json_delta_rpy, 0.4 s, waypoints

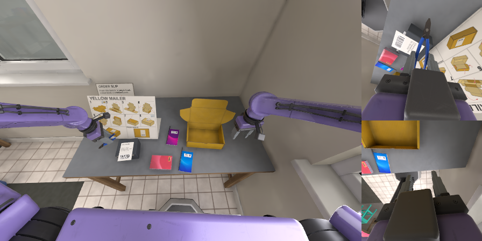R 442 -268 254, 0 1 -100, 16 -99 0, 50. L 439 407 178, 10 -18 -98, 86 50 0, 34. Base. Camera 125 3 753, 62 2 -78, 4 -100 0

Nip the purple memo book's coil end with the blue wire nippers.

{"right": {"position": {"x": 0.2, "y": -0.1, "z": -0.1}}, "left": {"position": {"x": 31.3, "y": -139.8, "z": 25.2}, "rotation": {"roll": -18.9, "pitch": -10.7, "yaw": 20.1}, "grip": 0.26}}
